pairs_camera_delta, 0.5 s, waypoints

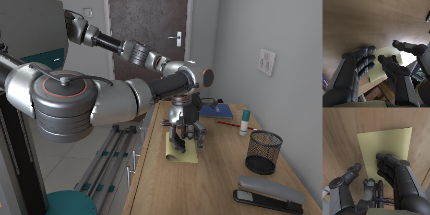R 80 121 701, 12 92 37, -99 8 13, 37, tips 0 -45 145, 23 8 146, 0 9 146, -23 9 146. L 103 96 757, -7 97 -21, -6 -22 -97, 4, tips 0 12 145, 23 -10 146, 0 -9 146, -23 -10 146. Base. Camera 397, 2 -92 -38

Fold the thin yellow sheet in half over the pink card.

R: position x=-27 y=-28 z=-28 rotation rx=-0.5 ry=+2.3 rz=-5.6 grip=-5 thumb thumb_x=+0 thumb_y=+19 thumb_z=+0 index index_x=+0 index_y=+13 index_z=+1 middle middle_x=+0 middle_y=+12 middle_z=+1 ring ring_x=+0 ring_y=+13 ring_z=+1 | L: position x=+1 y=+4 z=+1 rotation rx=+0.0 ry=-0.1 rz=+0.1 grip=+5 thumb thumb_x=+0 thumb_y=+0 thumb_z=+0 index index_x=+0 index_y=-3 index_z=+1 middle middle_x=+0 middle_y=-5 middle_z=+2 ring ring_x=+0 ring_y=-3 ring_z=+1 | base forward=+0 left=+0 turn_left=+0.0
